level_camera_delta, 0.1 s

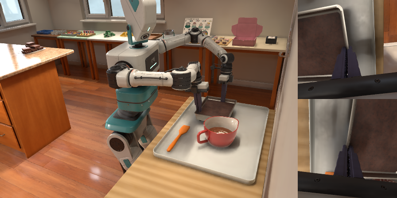R 247 698 1244, 12 99 -6, 87 -13 -47, 3. L 414 697 1344, -6 99 -11, 48 12 87, 3. Base. Camera 762, -3 44 90, 100 7 0

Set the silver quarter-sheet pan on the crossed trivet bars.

R500501499500500499525 L500501499499500500525 B500500500
